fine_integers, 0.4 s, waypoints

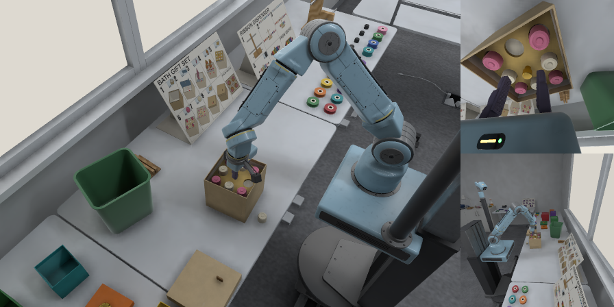R 447 292 186, 3 0 -100, 14 99 1, 45. Base. Camera 101 884 1093, 34 -55 -76, -85 -53 1
44655,29232,18624,2259,31000,109,4536,0,0,0

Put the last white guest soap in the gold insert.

35594,30488,19819,-4343,30407,155,4536,1,-6,-1
